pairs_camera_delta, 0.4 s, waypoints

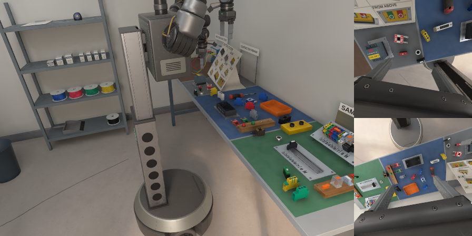R 261 -441 1257, 8 87 48, -20 -46 87, 100. L 183 -376 1665, 8 88 48, -21 48 -85, 102. Base. Camera 698, -8 -87 -48

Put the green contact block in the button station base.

R: position x=+34 y=+93 z=-55 rotation rx=+1.5 ry=+15.5 rz=+8.6 grip=-62 | L: position x=-15 y=+40 z=+58 rotation rx=+3.4 ry=+35.3 rz=+19.3 grip=-62 | base forward=+0 left=+0 turn_left=+0.0
